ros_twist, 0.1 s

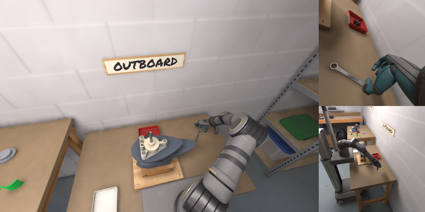R 481 -251 72, 0 1 -100, 77 63 0, 15, tips 14 20 91, 14 59 92, 5 36 62. Base. Head -12 44. Camera 20 140 817, 70 -15 -69, -21 -98 0

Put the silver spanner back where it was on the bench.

twist: {linear: {x: -0.002, y: 0.004, z: -0.054}, angular: {x: 0.01, y: 0.00, z: 0.12}}
gripper: {position: 0.015}
thumb: {thumb_x: 0.000, thumb_y: 0.000, thumb_z: 0.000}
index: {index_x: 0.000, index_y: 0.000, index_z: 0.000}
middle: {middle_x: 0.000, middle_y: 0.000, middle_z: 0.000}
cmd_vel: {linear: {x: 0.000, y: 0.000}, angular: {z: 0.00}}
head: {pan: 0.00, tilt: 0.00}
